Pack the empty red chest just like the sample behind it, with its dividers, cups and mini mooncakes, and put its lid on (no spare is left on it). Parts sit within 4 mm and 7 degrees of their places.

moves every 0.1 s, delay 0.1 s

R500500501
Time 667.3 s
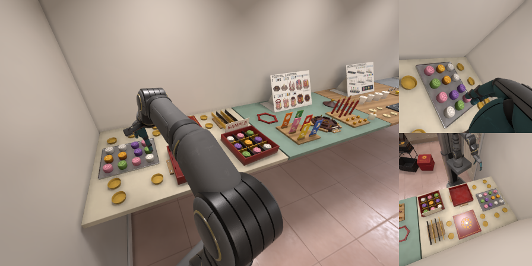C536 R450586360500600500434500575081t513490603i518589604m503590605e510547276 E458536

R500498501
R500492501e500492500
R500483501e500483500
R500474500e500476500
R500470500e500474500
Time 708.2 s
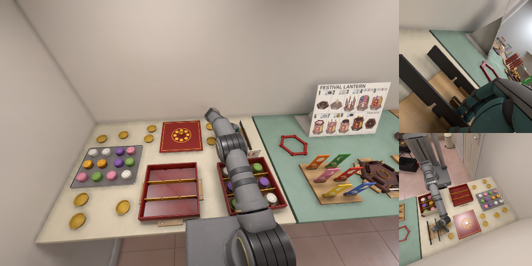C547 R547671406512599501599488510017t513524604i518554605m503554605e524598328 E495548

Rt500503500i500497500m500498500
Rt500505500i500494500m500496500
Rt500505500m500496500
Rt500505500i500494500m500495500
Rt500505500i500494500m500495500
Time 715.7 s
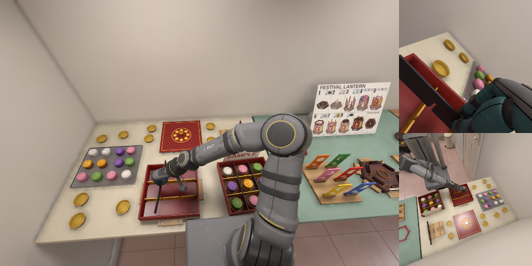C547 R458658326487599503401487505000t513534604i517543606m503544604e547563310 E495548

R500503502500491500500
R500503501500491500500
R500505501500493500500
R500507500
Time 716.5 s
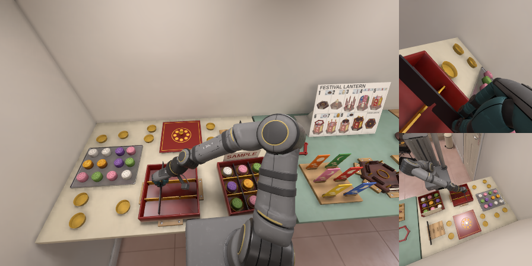C547 R458661326487599501401487494000t513534604i517543606m503544604e547567313 E495548

R501501498499500499500e495497498
R501503500498500499500e495498500
R501504501497500500500e496501502
R500504502497500500500e496502502
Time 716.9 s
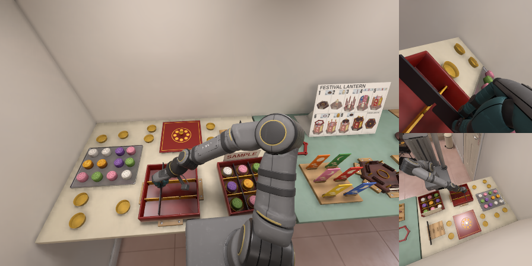C547 R458662326488599500401488494000t513534604i517543606m503544604e545566313 E495548

R500502501
hold
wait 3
R501501501
R501503501500501500500
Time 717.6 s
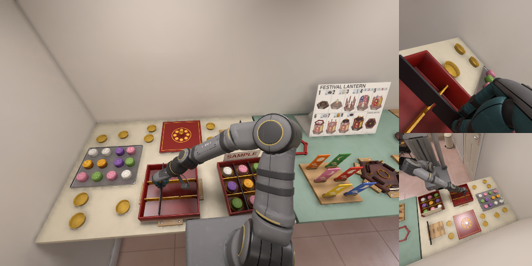C547 R458663326488599498401488494000t513534604i517543606m503544604e544566313 E495548

R501504501
R501505500
R501506500e496501503
R501507500e496502503
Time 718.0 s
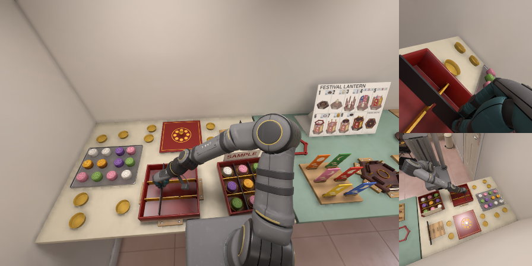C547 R458664326488599498401488495000t513534604i517543606m503544604e544567314 E495548

R501506500
R501506500
R501506500
R500507500
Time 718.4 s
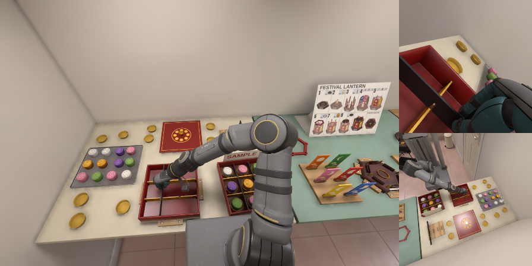C547 R458667326488599498401488495000t513534604i517543606m503544604e544569316 E495548

R500507501
R501506501
R501506501e496502502
R501506500e496502502
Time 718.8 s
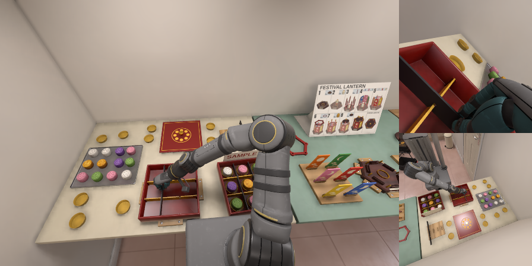C547 R458669326488599498401488495000t513534604i517543606m503544604e544571317 E495548

R501506500e497503503
R501506500e499505504
R501506500e500506504
R501505500e500505503
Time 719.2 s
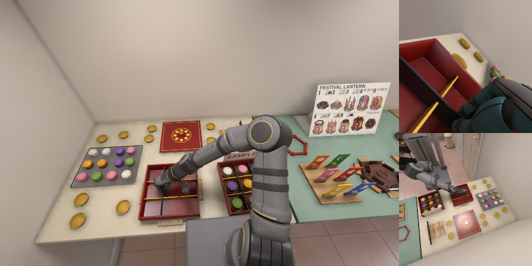C547 R458671326488599498401488495000t513534604i517543606m503544604e543572318 E495548

R501503500e500504502
Re500502501
hold
hold
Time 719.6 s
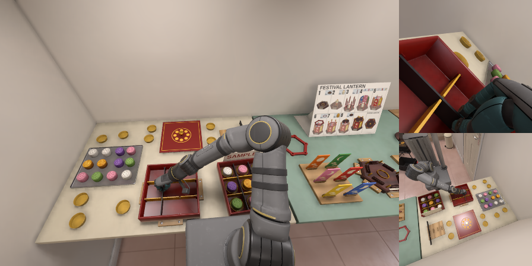C547 R458673326488599498401488495000t513534604i517543606m503544604e543573319 E495548

Rt504521490i499484492m501494497
R501499500t501507498i500494498m500498499
Rt500499500i500501500m500501500
Rt500499500m500501500
Rt500498500i499501500m500502500
Rt500498500i499502500m500502500
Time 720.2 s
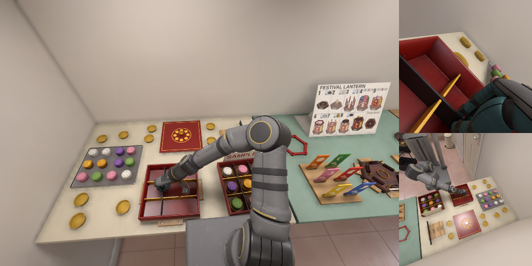C547 R458672326488599498401488495002t513532604i517546606m503547605e543573319 E495548

Rt500494500i500507500m500506500
R500497501i500509499
R500485501i501506499
R501470501i501502499
R504457503500503500500e499463468
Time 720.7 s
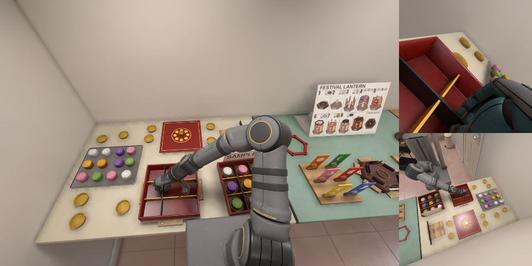C547 R458671326488599498401488495013t513527604i517553605m503552605e542572318 E495548

R509453506500507500500i500499500
R517462512500513500500m501500500
R524475517500518500500
R528486520500522500500
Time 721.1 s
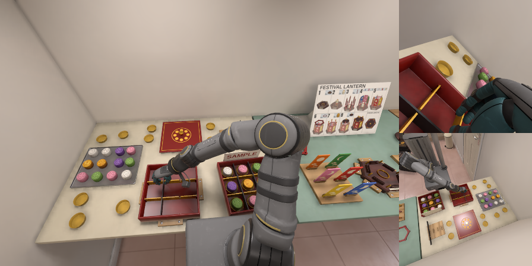C547 R460657328488599499401488502014t513526604i518553605m503553605e543559306 E495548

R530491522500523500500
R530494522500524500500
R530495522500524500500
R529496522500524500500
